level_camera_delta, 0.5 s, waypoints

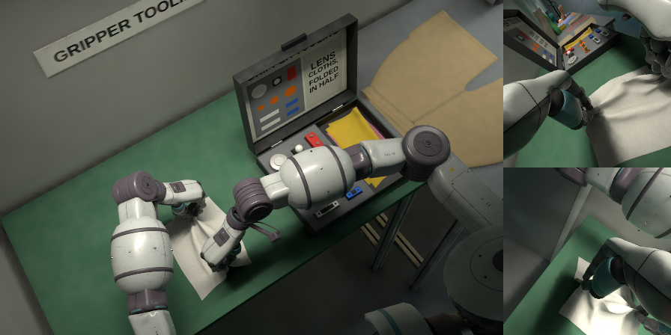R -134 1430 512, 0 100 0, -84 0 -55, 0, tips 22 48 151, 25 66 153, 9 56 78. L -232 1435 671, -1 100 0, -84 -1 -54, 0, tips 22 -51 151, 31 -67 154, 6 -65 152. Base. Camera 1490, -4 87 49, 100 4 0

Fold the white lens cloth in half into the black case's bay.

R502467498500500500500t502518493i503482492m500500500 L500466500t502484494i498512495m500502499 B500500500
